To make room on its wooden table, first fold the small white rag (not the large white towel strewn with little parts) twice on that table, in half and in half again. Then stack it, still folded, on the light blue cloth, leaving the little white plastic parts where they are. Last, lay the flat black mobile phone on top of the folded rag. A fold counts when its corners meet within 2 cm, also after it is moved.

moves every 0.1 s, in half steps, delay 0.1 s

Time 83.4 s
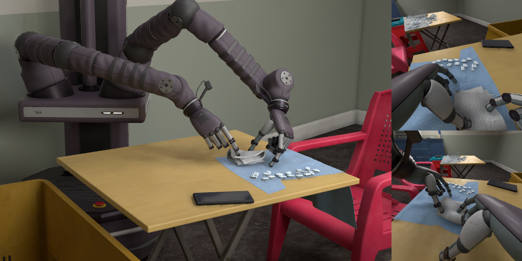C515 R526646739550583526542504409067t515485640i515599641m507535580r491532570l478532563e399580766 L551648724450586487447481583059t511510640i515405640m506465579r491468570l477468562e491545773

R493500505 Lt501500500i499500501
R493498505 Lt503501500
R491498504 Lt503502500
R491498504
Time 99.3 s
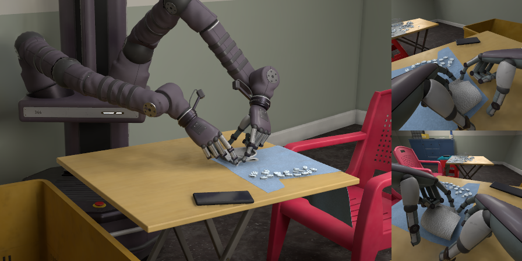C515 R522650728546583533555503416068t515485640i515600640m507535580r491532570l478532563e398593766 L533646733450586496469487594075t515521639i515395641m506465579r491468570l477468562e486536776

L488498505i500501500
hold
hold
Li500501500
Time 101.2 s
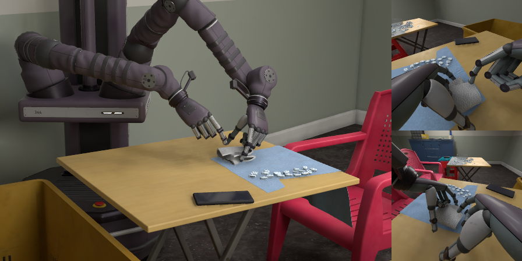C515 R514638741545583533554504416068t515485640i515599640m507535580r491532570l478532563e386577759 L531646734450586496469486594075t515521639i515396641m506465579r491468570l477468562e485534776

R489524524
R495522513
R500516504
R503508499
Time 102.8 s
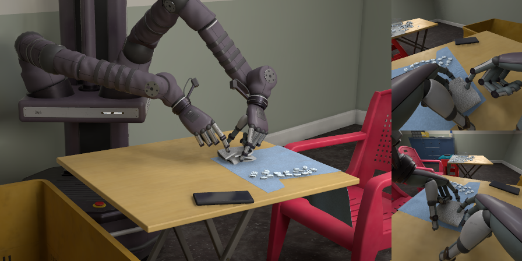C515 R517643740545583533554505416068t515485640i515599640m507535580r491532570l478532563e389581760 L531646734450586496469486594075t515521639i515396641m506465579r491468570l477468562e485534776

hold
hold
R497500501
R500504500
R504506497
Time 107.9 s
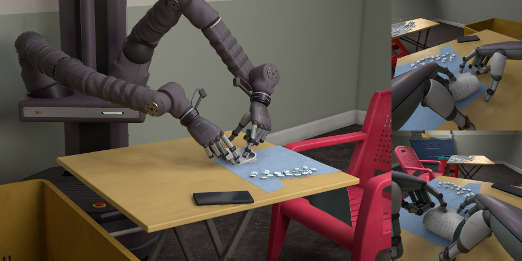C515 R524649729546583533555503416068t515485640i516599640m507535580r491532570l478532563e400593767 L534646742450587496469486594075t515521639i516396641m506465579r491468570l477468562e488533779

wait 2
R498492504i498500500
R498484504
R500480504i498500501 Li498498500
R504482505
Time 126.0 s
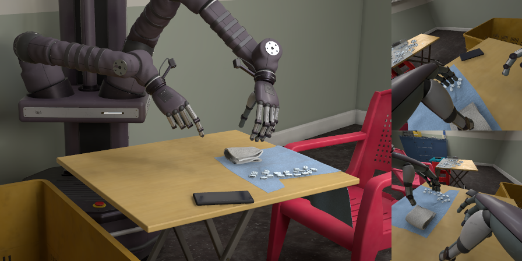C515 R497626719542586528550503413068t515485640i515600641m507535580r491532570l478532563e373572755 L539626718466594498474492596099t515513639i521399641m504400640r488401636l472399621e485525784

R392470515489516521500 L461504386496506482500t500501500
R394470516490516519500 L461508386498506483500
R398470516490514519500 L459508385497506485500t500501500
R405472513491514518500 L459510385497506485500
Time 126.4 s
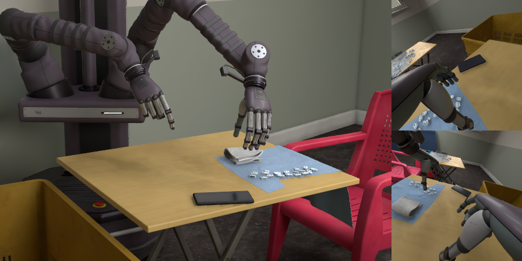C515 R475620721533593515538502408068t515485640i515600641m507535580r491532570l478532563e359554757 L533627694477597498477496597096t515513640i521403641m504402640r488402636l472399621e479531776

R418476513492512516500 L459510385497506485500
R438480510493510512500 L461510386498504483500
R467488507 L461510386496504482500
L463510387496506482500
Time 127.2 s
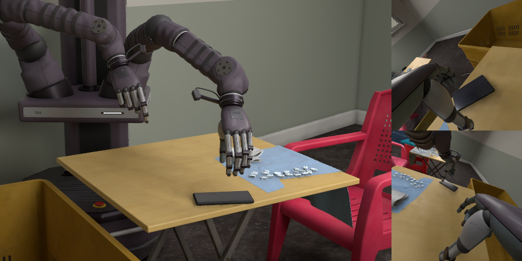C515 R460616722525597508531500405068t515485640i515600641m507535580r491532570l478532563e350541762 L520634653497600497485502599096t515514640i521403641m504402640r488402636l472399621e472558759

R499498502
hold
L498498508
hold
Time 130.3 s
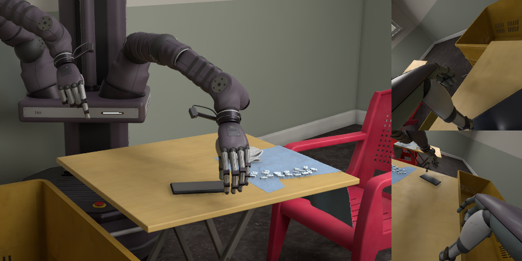C515 R417616730526596506523500403068t515485640i515600641m507535580r491532570l478532563e317527780 L520642648500600497488503599094t515512640i521404641m504404640r488403636l472401621e475571757

L443504565504498500500t500498500i500501500m500501500
L444504563504498500500t500494501i500504500m500502500
L448504559504498500500t500498500i500501500m500501500
L458504548504498500500t500494501i500504500m500503500
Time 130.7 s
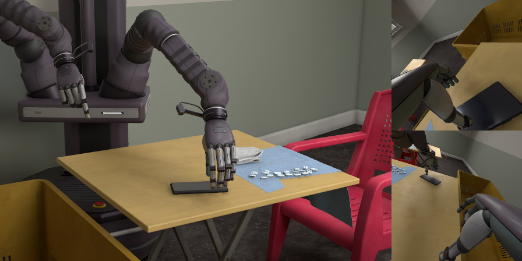C515 R417616730526596506523500403068t515485640i515600641m507535580r491532570l478532563e317527780 L510643658500600498487502599084t515507640i521408641m504408640r488408636l472405621e464552759

L466502538504498500500t500503499i500499500m500499500
L479500523t500503499i500499500m500499500
Lm500499500
hold
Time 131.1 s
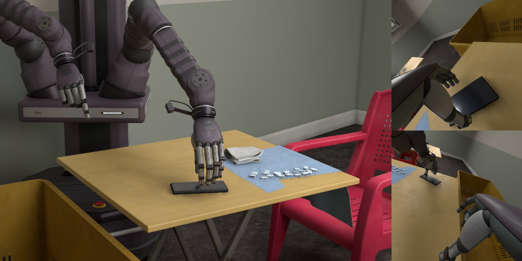C515 R417616730526596506523500403068t515485640i515600641m507535580r491532570l478532563e317527780 L504643665500600500485500599082t515506640i521409641m504408640r488408636l472405621e459544762

hold
L499498502
L499502502
L502514501
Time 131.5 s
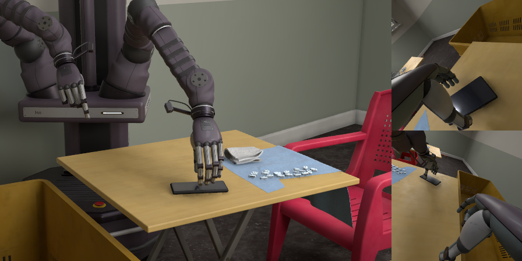C515 R417616730526596506523500403068t515485640i515600641m507535580r491532570l478532563e317527780 L504643666500600500485500599084t515507639i521409641m504408640r488408636l472405621e459544762

L502528501
L502534501500502500500
L502530501
L502516501498502499500
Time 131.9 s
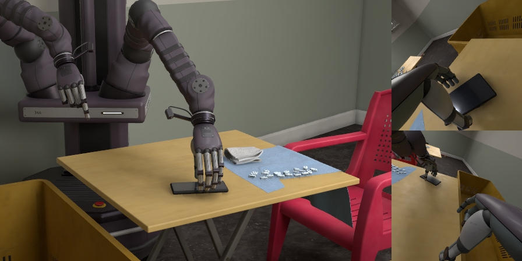C515 R417616730526596506523500403068t515485640i515600641m507535580r491532570l478532563e317527780 L504648665500600500486500599084t515507639i521409641m504408640r488408636l472405621e460546761

L500506500
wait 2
L499498502
hold
L499502502
L499504502
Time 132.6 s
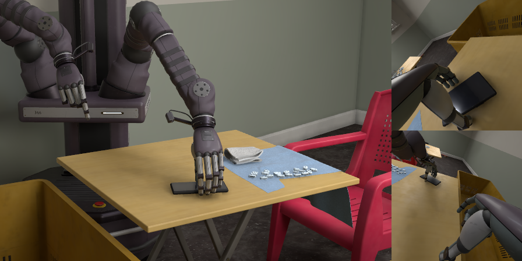C515 R417616730526596506523500403068t515485640i515600641m507535580r491532570l478532563e317527780 L504650665500600500487500599084t515507639i521409641m504408640r488408636l472405621e461548760

hold
hold
Lt500493500i500506500m500506500r500506500l500506500
Lt500487500i500512500m500512500r500512500l500512500
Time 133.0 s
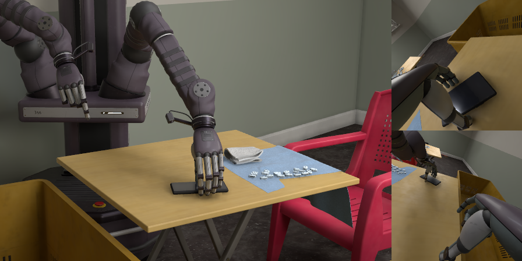C515 R417616730526596506523500403068t515485640i515600641m507535580r491532570l478532563e317527780 L504650665500600499487501599084t515507639i521409641m504408640r488408636l472405621e461548760

Lt500488500m500512500r500512500l500512500
L499504502t500494501i500512500m500512500r500512500l500511500
Lt500496501i500501500m500501500r499500500l500502500
L500506504t500486500i500503499m500501499r500501500
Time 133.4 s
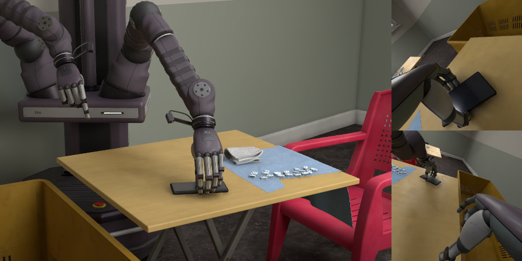C515 R417616730526596506523500403068t515485640i515600641m507535580r491532570l478532563e317527780 L504650665500600499487501599068t515501639i521418641m504419641r488420636l473419621e461548760

L500508504t500476499i500506499m500501499r500501500
Lt500476499i500509499m500504499r500502500
Lt500476498i499513498m500508498l500502500
hold
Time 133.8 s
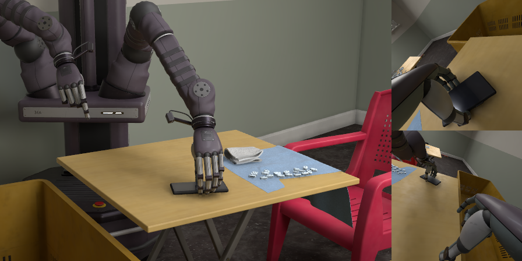C515 R417616730526596506523500403068t515485640i515600641m507535580r491532570l478532563e317527780 L504650665500600500487500599067t516499640i521417641m504417641r487419636l472418621e461548760

Lt499477498r501503499l500502500
L499506502
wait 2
L502498505
L502488508500498500500
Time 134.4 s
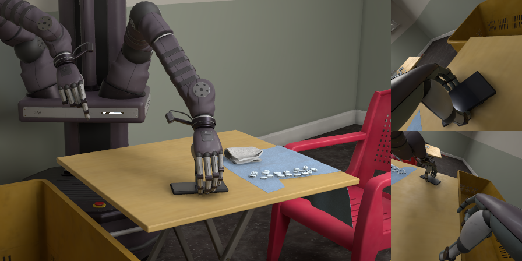C515 R417616730526596506523500403068t515485640i515600641m507535580r491532570l478532563e317527780 L504650665500600500487500599066t516499640i520417640m504418640r488419636l473421621e461548760

L505474512
L506460514500496500500
L508446518
L512438524500496500500
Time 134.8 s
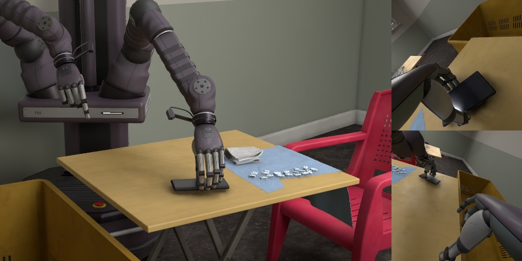C515 R417616730526596506523500403068t515485640i515600641m507535580r491532570l478532563e317527780 L505647667500600500485500599066t516499640i520417640m504417640r488418636l473421621e461545761

L519430540500494500500
L530428559500492500500
L541442581500488500500
L548458593500484500500
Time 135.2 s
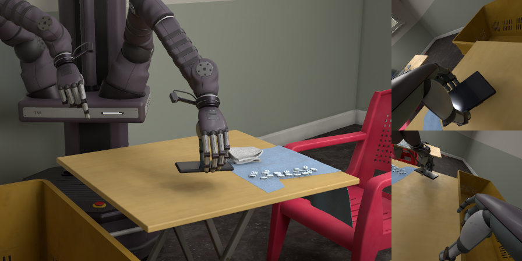C515 R417616730526596506523500403068t515485640i515600641m507535580r491532570l478532563e317527780 L508636673500600500482500598066t516499640i520417640m504417640r488418636l473421621e460535767

L552476603500482500500
L554484606500482500500t498478499i500513499m501508499r500502500
L554488606500484500500e517456545
L554488606503484499500
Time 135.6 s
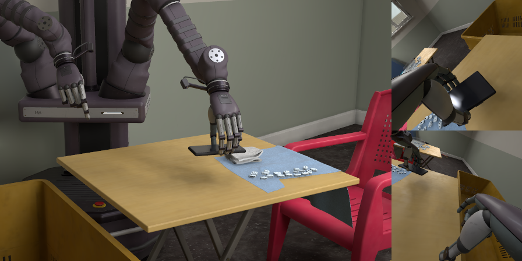C515 R417616730526596506523500403068t515485640i515600641m507535580r491532570l478532563e317527780 L518630691500600499471501596066t515499640i521417640m504417640r488418636l473421621e464523777

L553490605503484499500
L554490606502484501500
L553492608500484500500e511474538
L553496605500482500500t501477498e507480529
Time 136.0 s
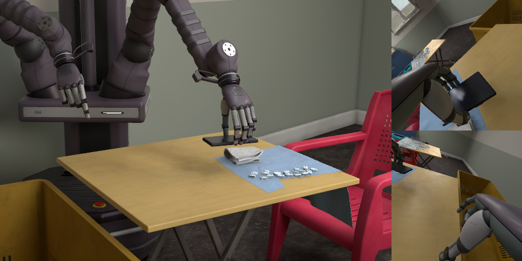C515 R417616730526596506523500403068t515485640i515600641m507535580r491532570l478532563e317527780 L528629710500600500462500592066t514499640i521417641m504417641r488418636l473421621e467516785

L546518593501486498500e499498502
L535540575502490501500e499518477
L520556547e493536453
L509560525e491544445
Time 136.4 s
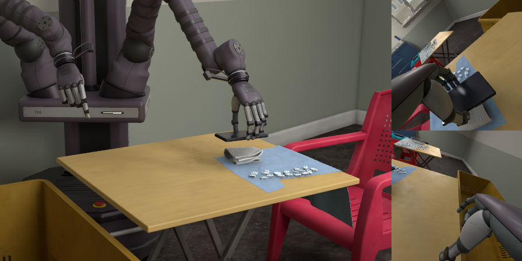C515 R417616730526596506523500403068t515485640i515600641m507535580r491532570l478532563e317527780 L536632727500600500454500589066t514498640i521417641m504417641r488418636l473421621e467515787

L500552509501500498500e490542451
L497542505
L495530504t502478498m500509498
L495520504
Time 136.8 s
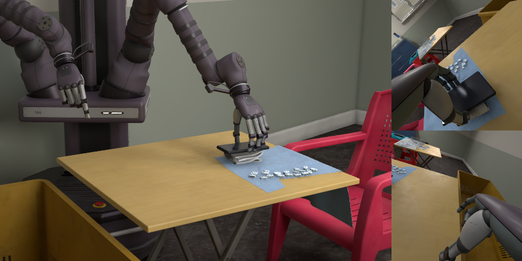C515 R417616730526596506523500403068t515485640i515600641m507535580r491532570l478532563e317527780 L538642731500600500453500588066t514498640i521417641m504417641r488418636l472421621e466522778

L496510503
L499504502
L499500502
hold
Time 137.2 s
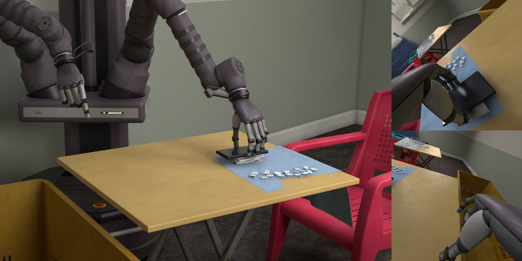C515 R417616730526596506523500403068t515485640i515600641m507535580r491532570l478532563e317527780 L537645731500600500453500588066t515498640i521417641m504417641r488418636l472421621e465525776

hold
Lt500489500i500507499m500505499r500501500
Lt500501500i500501500m500501500r500501500
Lt500502500i500498500m500498500r500498500l500498500
Lt500504500i500496500m500496500r500495500l500495500
Lt500508500i500492500m500491500r500490500l500489500
Lm500494500l500490500
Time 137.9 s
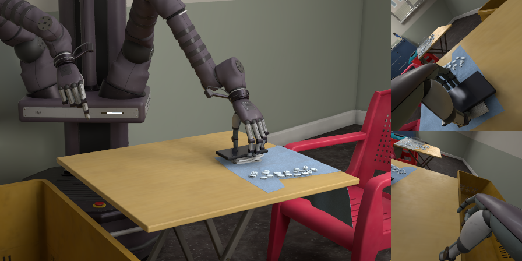C515 R417616730526596506523500403068t515485640i515600641m507535580r491532570l478532563e317527780 L537645731500600501453500588074t516502640i521413641m504413641r488415636l472417621e465525776

Li500497500l500492500
Lt499500500l500496500
hold
Ll500499500
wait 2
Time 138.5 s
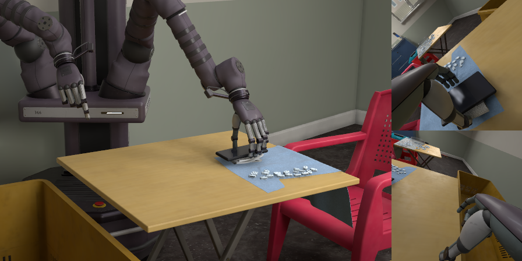C515 R417616730526596506523500403068t515485640i515600641m507535580r491532570l478532563e317527780 L537645731500600501453500588084t515507640i521408641m504408641r488408636l472406621e465525776

L499490502
L499478502
L499462502
L499450502
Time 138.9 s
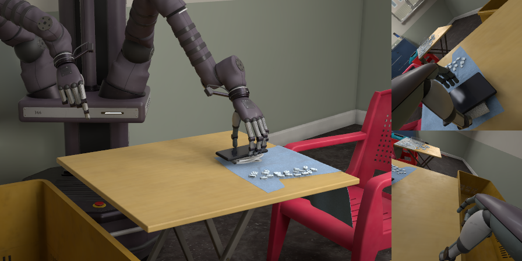C515 R417616730526596506523500403068t515485640i515600641m507535580r491532570l478532563e317527780 L537644731500600500453500588084t515507640i521408641m504408641r488408636l472406621e465523777

L496436503e505452555
L492424507e507444572
L480414516e506434594
L468410530
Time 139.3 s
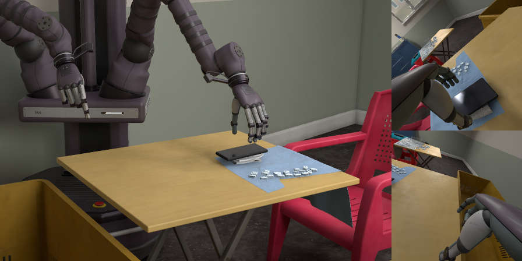C515 R417616730526596506523500403068t515485640i515600641m507535580r491532570l478532563e317527780 L537633731500600500453500588084t515507640i521408641m504408641r488408636l472406621e466515787

L459420539
L459440539
L461458534
L462468532
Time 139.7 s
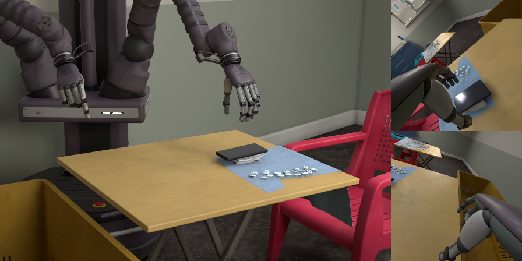C515 R417616730526596506523500403068t515485640i515600641m507535580r491532570l478532563e317527780 L530618738501600500453500588084t515507640i521408641m504408641r488408636l472406621e468503809

L465472531
L469474529
L471476525
L472478523
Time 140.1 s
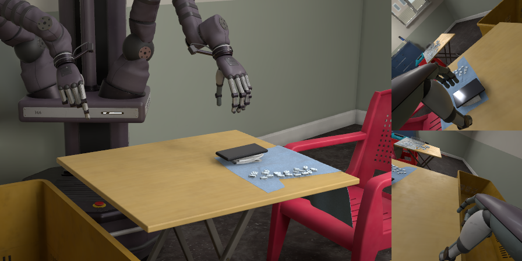C515 R417616730526596506523500403068t515485640i515600641m507535580r491532570l478532563e317527780 L524613743501600500453500588084t515507640i521408641m504408641r488408636l472406621e468499822

L476482519
hold
hold
L499498502
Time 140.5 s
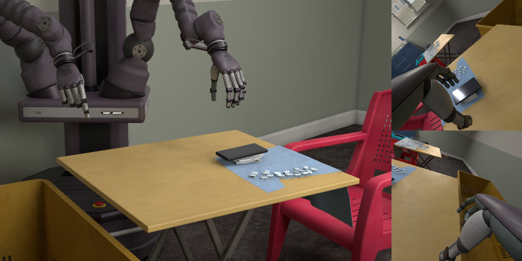C515 R417616730526596506523500403068t515485640i515600641m507535580r491532570l478532563e317527780 L520610746501600500453500588084t515507640i521408641m504408641r488408636l472406621e467498829

hold
hold
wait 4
L499500502
hold
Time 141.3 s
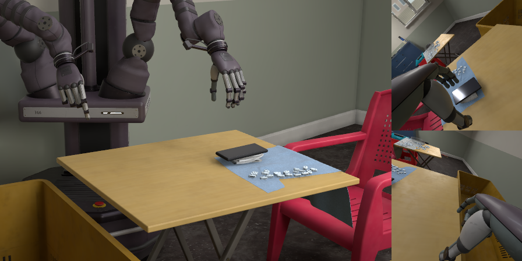C515 R417616730526596506523500403068t515485640i515600641m507535580r491532570l478532563e317527780 L520610746500600500453500588084t515507640i521408641m504408641r488408636l472406621e467498830

hold
hold
hold
hold
